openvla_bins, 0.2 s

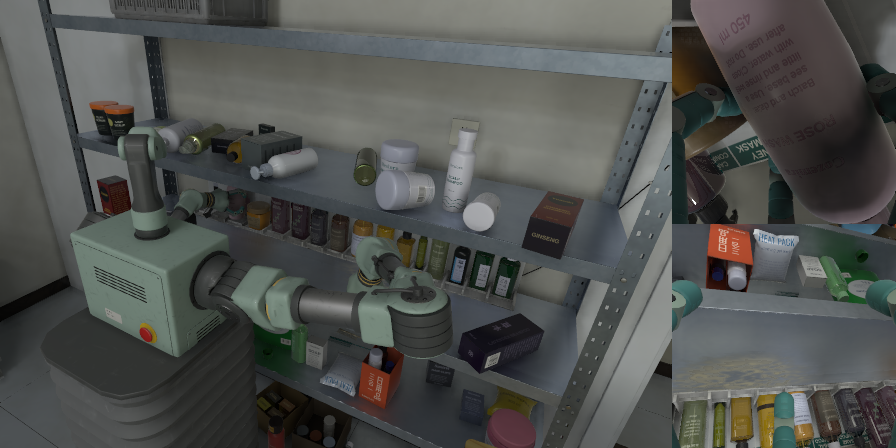R 58 225 1069, -14 66 74, -70 -59 40, 118, tips 0 -67 147, 58 33 147, -58 34 147. L -406 -99 1717, 57 -3 82, -78 -32 54, 65, tips 0 59 146, 27 -20 145, -24 -18 145. Base. Camera 1766, 5 -90 -44

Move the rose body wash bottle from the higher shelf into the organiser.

128 128 128 128 128 128 212 128 128 128 128 128 128 128 128 128 134 126 137 128 127 128 90 128 128 128 128 128 128 127 128 128 128 128 128
